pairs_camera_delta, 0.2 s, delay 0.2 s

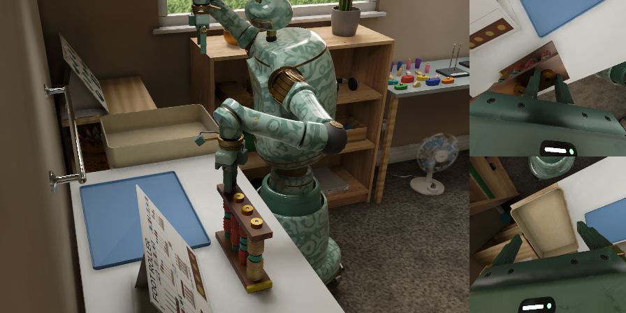R -123 -412 1876, -2 88 47, 16 47 -87, 110. L -12 79 1411, -1 88 47, 35 -44 83, 28. Base. Camera 933, 1 -88 -47

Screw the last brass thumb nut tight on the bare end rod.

R: position x=+0 y=+0 z=+0 | L: position x=+1 y=+0 z=+0 grip=+20 | base forward=+0 left=+0 turn_left=+0.0
